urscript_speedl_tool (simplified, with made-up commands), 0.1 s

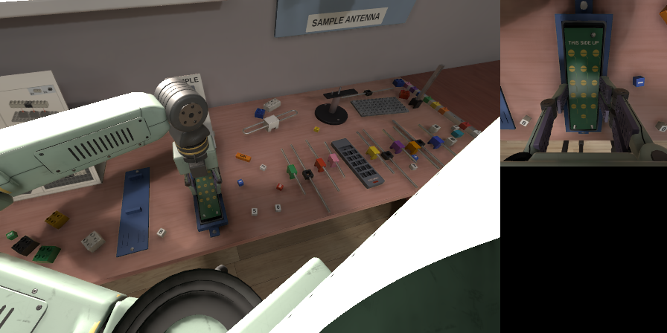R -116 456 304, 0 100 0, 96 0 27, 47. Base. Camera 496, 0 78 63, 100 0 0

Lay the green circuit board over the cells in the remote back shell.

speedl(in_tool([0.000, 0.000, 0.000, 0.00, 0.00, 0.00]), a=5)
rq_move(133)
set_base([0.000, 0.000, 0.00])
